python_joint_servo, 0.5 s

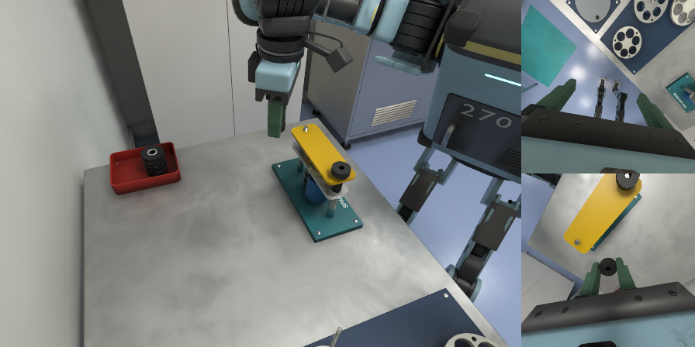R joints 142 59 -91 107 -74 104 -66, 470 -316 158, 0 -1 -100, 90 43 0, 28. L joints 151 30 -96 95 -62 98 -115, 483 130 216, 0 0 -100, 0 -100 0, 110. Torso joints 364. Base. Camera 837 -53 491, -55 -44 -71, -63 77 1
right.servo_j([2.480, 1.031, -1.592, 1.866, -1.296, 1.807, -1.146])
right.gripper.move(0.028)
left.servo_j([2.643, 0.527, -1.671, 1.657, -1.086, 1.706, -2.001])
left.gripper.move(0.110)
torso.move(0.364)
base.move(0.000, 0.000, 0.000)

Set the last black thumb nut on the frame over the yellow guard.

right.servo_j([2.448, 1.079, -1.506, 2.019, -1.253, 1.836, -2.077])
right.gripper.move(0.000)
left.servo_j([2.643, 0.527, -1.671, 1.656, -1.086, 1.707, -2.002])
